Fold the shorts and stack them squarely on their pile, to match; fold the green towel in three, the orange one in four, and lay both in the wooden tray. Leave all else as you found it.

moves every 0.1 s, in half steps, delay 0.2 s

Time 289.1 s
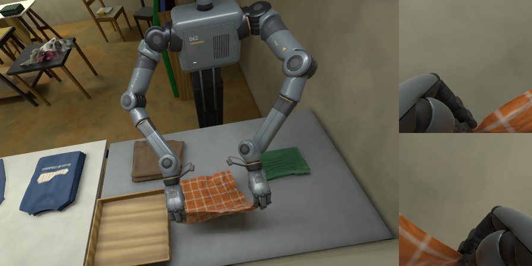C556 R466694280508587451515450414000t514546622i524553626m506553626r487548621e408649396 L538695292509587451485550585000t513456623i524451625m506446626r487452621e579611390

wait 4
R499500497498500499500 L502500497497500501500
R500502493497500498500 L501502494496500500500
R499504486496500500500 L500506488496500500500
R499504483494498499500 L500506484494500499500
R499504478492500498500 L501508479492500498500e489534503
R498506476491500499500 L500508477491500499500
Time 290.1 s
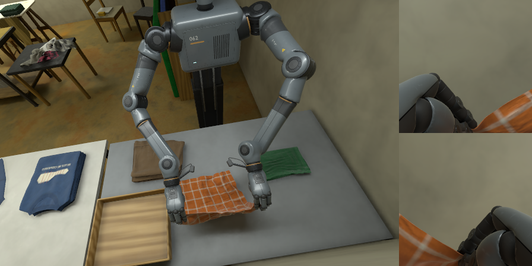C556 R466695278509586449515449415000t514546623i524553626m506553626r487548621e410650396 L538696291509586449485552584000t513456623i524451625m506446626r487452621e578613389

R502508473489500498500 L503510476491500499500
R504508474489500498500 L504508474489500498500
R505508477492500498500 L505510477489500498500
R505504480490500496500e546514498 L505508480491500499500
R506506483491500499500e531502491 L504506482492500498500
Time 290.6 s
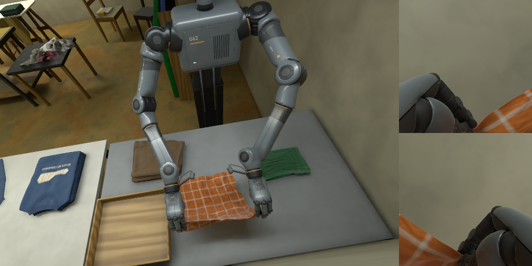C556 R466697271510581443514442420000t514546623i524553626m506553626r487548621e420656396 L538698284510581442486558580000t513456623i524451625m506446626r487452621e573621390

R505510484493500500500e511488481 L503506483494500499500
R504508486494498499500e496480476 L501506487494500499500e484528507
R499508490497498498500e490478478 L502504489e488526509
R499502495498500499500e492482483 L503504495497500501500
Re495492492
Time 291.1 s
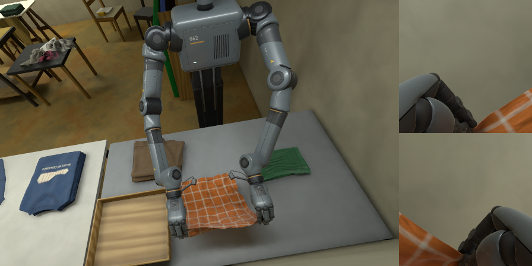C556 R467698266511577437513436424000t514546623i524552626m506553626r487548621e426655393 L539700279511577437486563576000t513456623i524451625m506446626r487452621e568628391

R500498500 L502500501
hold
hold
hold
hold
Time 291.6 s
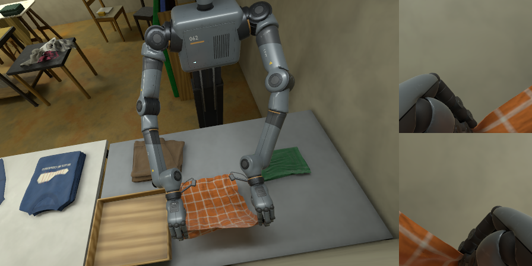C556 R467699265512577437513436425000t514546623i524552626m506553626r487548621e425652391 L539700278511576436486565575000t513456623i524451625m506446626r487452621e567630392

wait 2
R502498501500502500500 L500498500503500499500
R503498502502504501500 L500498500504500500500
R508494502503508499500 L499500502506500501500
R505496503503510499500e572544535 L497500505509500501500
R499500506504512500500e587538534 L499498506509500501500
